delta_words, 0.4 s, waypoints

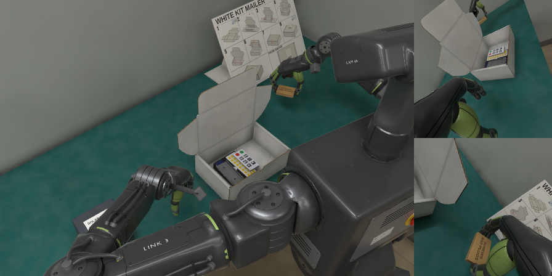R 274 869 1086, 0 100 0, -93 0 37, 55, tips 15 12 124, 24 81 125, 7 82 125, -10 43 56, -22 42 51. L -64 867 625, 3 100 0, -30 1 -95, 67, tips 15 -6 125, 24 -88 126, 6 -88 126, -10 -41 66, -21 -39 59. Base. Camera 989, 0 71 70, 100 0 0

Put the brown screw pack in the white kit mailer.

R right 40 near 90 cw 7 close 14t504523497i498482497m500496499r500499500l500500500 L tipaway 0t500500500i500500500m500500500l501500499 B500500500
